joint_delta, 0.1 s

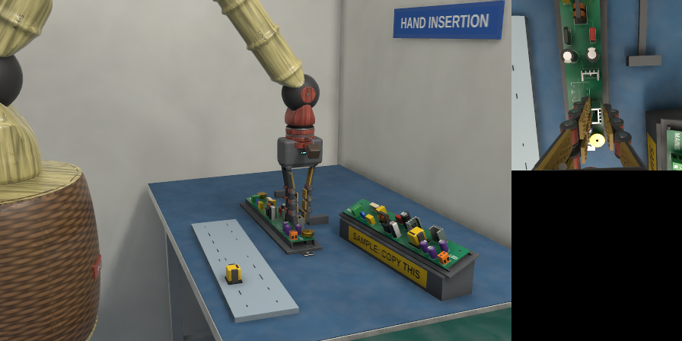R joints -15 31 32 80 0 36 -89, 628 155 58, -1 -1 -100, 97 24 -1, 18. Torso joints 265. Base. Camera 450 -993 466, 7 97 -25, 100 -7 -2

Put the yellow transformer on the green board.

R501494498503500504499510 B500500500
